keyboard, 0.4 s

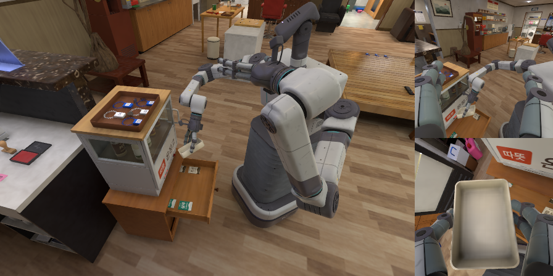R -91 725 697, -22 80 -55, -31 48 82, 84, tips 0 -53 146, 12 49 146, -12 49 147. L 109 215 536, -37 12 92, 93 2 37, 126, tips 0 75 145, 12 -74 147, -12 -74 147. Camera 1526, 0 69 73, 100 0 0

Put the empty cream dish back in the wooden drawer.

R> d7 f93 w4 i5 q10 j11 x14
